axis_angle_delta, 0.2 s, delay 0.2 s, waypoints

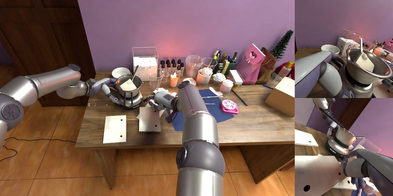R 750 -54 11, 19 26 -95, 58 75 32, 0, tips 36 86 104, 29 119 135, 6 28 84, -11 25 77. L 770 134 47, 10 -77 -63, -99 -14 0, 92, tips 17 3 137, 28 -107 138, 6 -106 138, -16 -102 134. Camera 215 -135 634, 68 16 -71, 25 -97 2

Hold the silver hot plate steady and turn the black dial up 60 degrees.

right position: 0.2 -2.5 3.4; rotation: -0.94 0.31 0.14 1.0; thumb: -0.1 0.1 0.1; index: 0.1 0.4 -0.2; middle: 0.0 0.0 -0.1; ring: 0.0 0.0 0.0
left position: 0.0 -0.1 -0.3; rotation: 0.67 0.59 0.46 0.9; gripper: 7.8; thumb: -0.1 -0.9 0.1; index: 0.0 0.4 0.1; middle: 0.0 0.2 0.0; ring: 0.0 0.1 0.0
